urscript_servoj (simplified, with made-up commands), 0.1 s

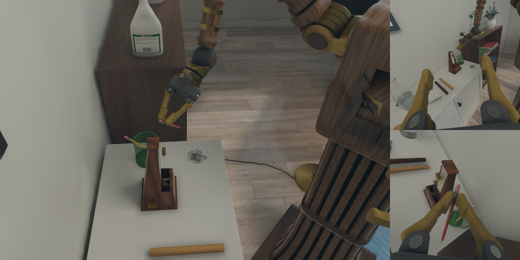R joints 158 46 -37 125 127 -37 -18, 426 -504 237, 82 2 -57, 13 -98 16, 5. L joints 124 42 30 117 58 -49 32, 416 41 371, 4 -100 -5, -100 -4 4, 100. Torso joints 488. Camera 897 -5 837, -56 -46 -68, -65 76 2
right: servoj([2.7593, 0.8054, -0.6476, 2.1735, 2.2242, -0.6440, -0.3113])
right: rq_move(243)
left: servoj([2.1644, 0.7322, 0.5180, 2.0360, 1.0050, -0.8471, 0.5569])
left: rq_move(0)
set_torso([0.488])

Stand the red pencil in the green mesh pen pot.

right: servoj([2.7322, 0.8690, -0.6446, 2.0792, 2.2492, -0.7853, -0.2273])
right: rq_move(241)
left: servoj([2.1643, 0.7325, 0.5185, 2.0369, 1.0059, -0.8464, 0.5565])
